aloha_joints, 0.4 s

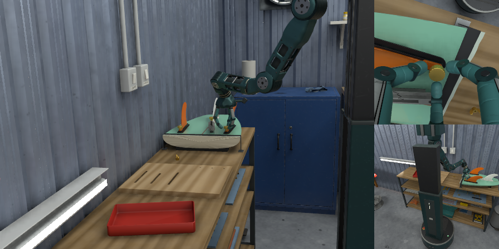R joints 32 25 71 -38 -86 -104, 435 -298 117, 1 0 -100, 31 95 0, 33, tips 0 -25 152, 21 12 153, -21 12 153. Torso joints 835. Base. Camera 202 1680 587, 21 -95 -22, -98 -20 -4
[0.552, 0.439, 1.240, -0.672, -1.499, -1.821, 0.22, 0.000, -0.025, 0.152, 0.021, 0.012, 0.153, -0.021, 0.012, 0.153, 0.835, 0.000, 0.000, 0.000]

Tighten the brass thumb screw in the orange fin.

[0.639, 0.302, 1.455, -0.286, -1.123, -2.689, 0.18, 0.000, -0.021, 0.152, 0.018, 0.009, 0.153, -0.016, 0.009, 0.153, 0.835, 0.000, 0.000, 0.000]
